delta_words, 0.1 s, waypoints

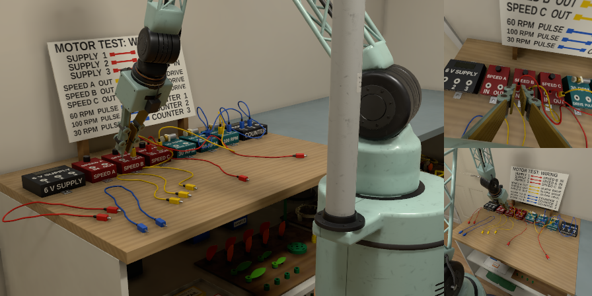R -284 404 1479, -37 85 38, 71 0 70, 12. Camera 489, -1 27 96, 100 2 0

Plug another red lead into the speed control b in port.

R right 3 down 4 near 1 tipaway 7 tipleft 4 close 12
